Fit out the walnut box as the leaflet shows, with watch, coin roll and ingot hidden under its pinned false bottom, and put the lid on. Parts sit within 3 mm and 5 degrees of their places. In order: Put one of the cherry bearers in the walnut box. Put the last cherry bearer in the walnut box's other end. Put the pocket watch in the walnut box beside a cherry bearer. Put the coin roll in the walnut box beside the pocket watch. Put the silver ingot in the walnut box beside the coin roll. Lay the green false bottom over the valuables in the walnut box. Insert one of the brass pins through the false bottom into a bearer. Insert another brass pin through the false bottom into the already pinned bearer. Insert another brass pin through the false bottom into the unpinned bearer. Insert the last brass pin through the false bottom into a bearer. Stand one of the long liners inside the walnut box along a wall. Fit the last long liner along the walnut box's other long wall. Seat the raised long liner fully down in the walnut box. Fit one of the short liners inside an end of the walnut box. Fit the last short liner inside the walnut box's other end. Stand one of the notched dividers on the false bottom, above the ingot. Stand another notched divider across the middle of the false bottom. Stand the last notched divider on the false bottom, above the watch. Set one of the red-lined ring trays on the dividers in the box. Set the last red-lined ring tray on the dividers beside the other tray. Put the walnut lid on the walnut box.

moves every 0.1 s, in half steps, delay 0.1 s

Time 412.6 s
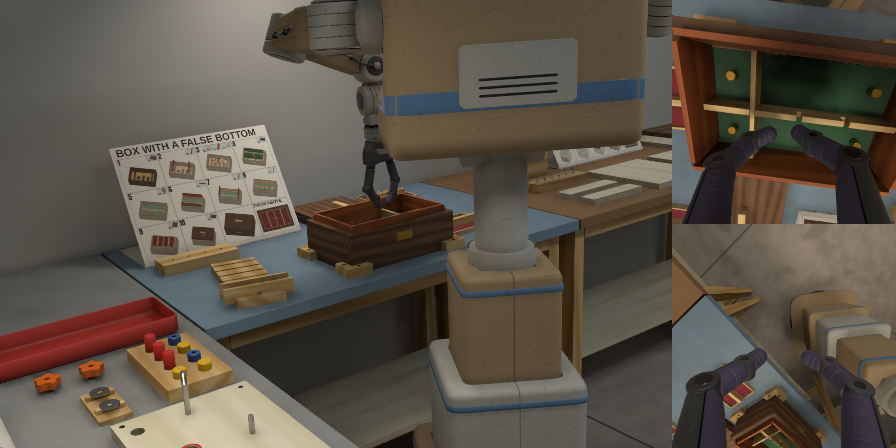C515 R628578673500600500489500401034t500475646i500525647e675484667 L517610687504600504432505427013t500515646i500485646e469515664

L467488494498486501500e481488490
L484494496
hold
hold
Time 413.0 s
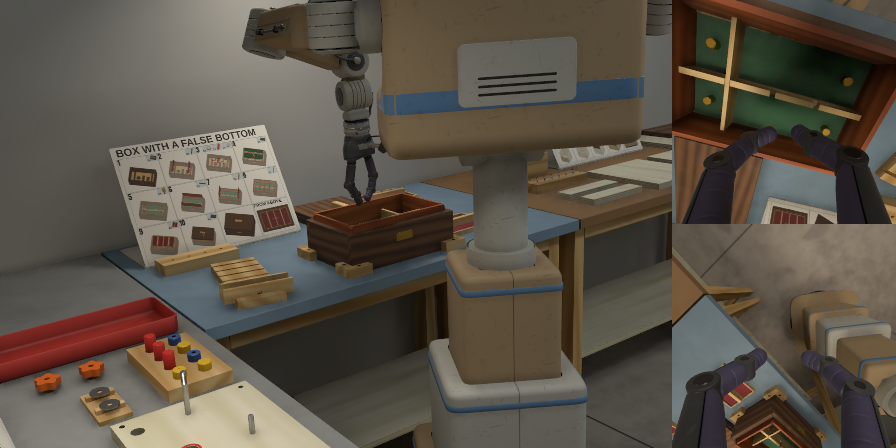C515 R628578673500600500489500401034t500475646i500525647e675484667 L510608687503600503438505421013t500515646i500485646e466513663

L501496497
B500500501
B501499508
B503497522
B505496537
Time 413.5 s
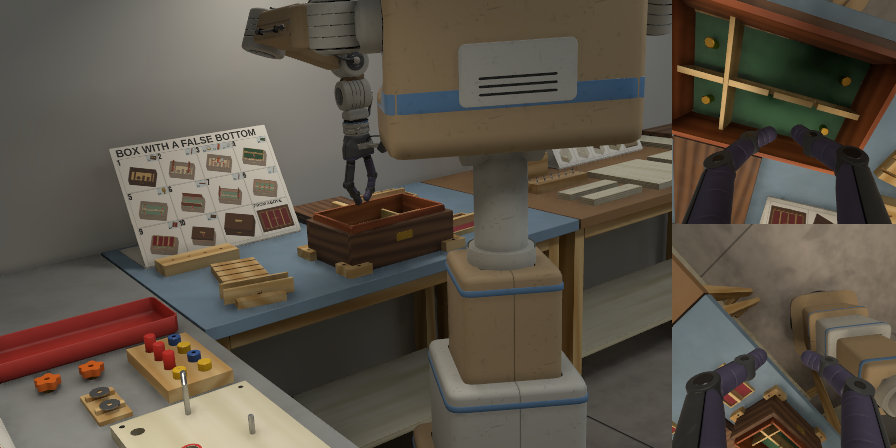C515 R627578674500600500490500400034t500475646i500525647e674484668 L509608686503600503439504421013t500515646i500485646e466513662

B507494551
B509493561
B510492567
B510492569
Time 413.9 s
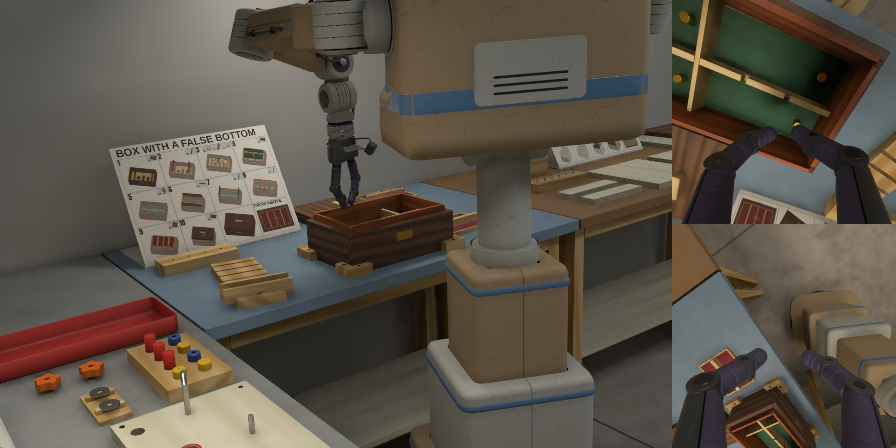C515 R616578686500600500507500400034t500475646i500525647e662484691 L498608678503600504453504412013t500515646i500485646e458513644

B510492568
B509493561
B507494551
B506495540
